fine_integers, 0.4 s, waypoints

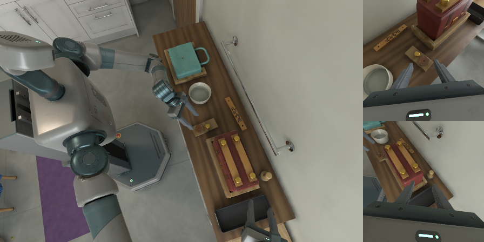R 560 -597 229, 46 45 -77, 71 -71 0, 60. L 485 -132 99, 37 -44 -81, -66 -74 10, 72. Base. Camera 356 -437 1015, 7 34 -94, 93 -37 -6
56025,-59721,22935,-25225,-10471,-9189,6042,48515,-13224,9916,25688,-9371,7571,7198,0,0,0

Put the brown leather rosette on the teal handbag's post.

56028,-59716,22932,-25222,-10475,-9196,6042,48217,-14361,8646,26040,-10412,8121,6898,-2,3,1
